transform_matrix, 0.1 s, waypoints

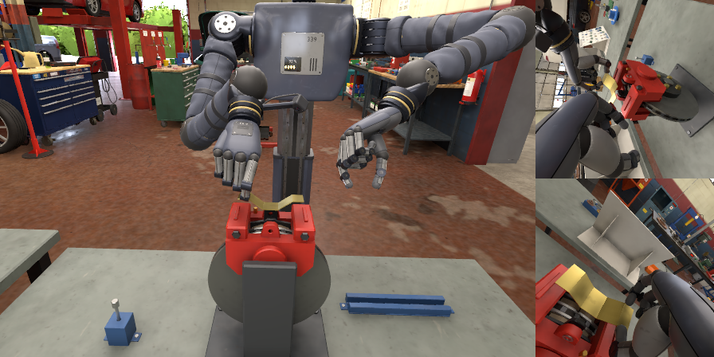R 626 -111 317, 18 -6 -98, 98 4 18, 18, tips 17 23 107, 18 69 108, 6 44 66, -10 41 59, -21 41 54. L 580 99 339, 57 2 -82, -3 100 0, 20, tips 15 -22 124, 15 -71 126, 6 -43 74, -10 -40 66, -21 -39 60. Base. Camera 1110 -53 568, -92 -4 -40, -5 100 2
right matrix: -0.031 0.983 0.180 0.626 0.997 0.042 -0.061 -0.111 -0.068 0.177 -0.982 0.317; gripper: 0.018; thumb: 0.017 0.023 0.107; index: 0.018 0.069 0.108; middle: 0.006 0.044 0.066; ring: -0.010 0.041 0.059; little: -0.021 0.041 0.054
left matrix: -0.822 -0.030 0.568 0.580 -0.024 1.000 0.018 0.099 -0.569 0.001 -0.823 0.339; gripper: 0.020; thumb: 0.015 -0.022 0.124; index: 0.015 -0.071 0.126; middle: 0.006 -0.043 0.074; ring: -0.010 -0.040 0.066; little: -0.021 -0.039 0.060
base: 0.000 0.000 0.000

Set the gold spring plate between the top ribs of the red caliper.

right matrix: -0.056 0.977 0.204 0.625 0.991 0.079 -0.107 -0.112 -0.121 0.196 -0.973 0.305; gripper: 0.004; thumb: 0.016 0.025 0.105; index: 0.018 0.063 0.106; middle: 0.006 0.043 0.067
left matrix: -0.822 -0.030 0.569 0.580 -0.027 1.000 0.014 0.098 -0.569 -0.004 -0.822 0.339; gripper: 0.021; middle: 0.006 -0.044 0.074; ring: -0.010 -0.040 0.065
base: 0.001 0.000 0.000
